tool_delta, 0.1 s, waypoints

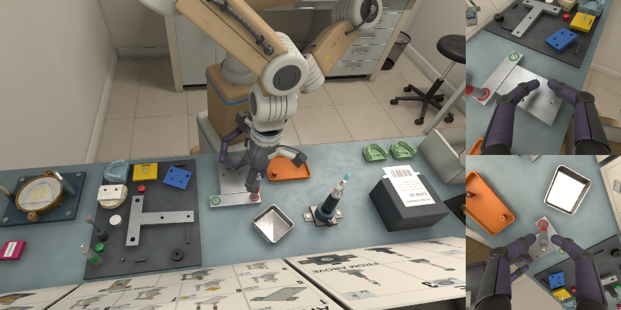R 77 538 363, 0 100 -1, -49 -1 -87, 24, tips 0 -20 146, 0 20 147. L 3 590 454, -59 67 -45, -61 0 80, 12, tips 0 15 146, 0 -14 147. Base. Camera 630, 3 78 63, 100 -4 0

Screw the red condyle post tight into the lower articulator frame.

R499500500500500480491t500505500i500495500 L499500500500499500500i500499500 B500499500
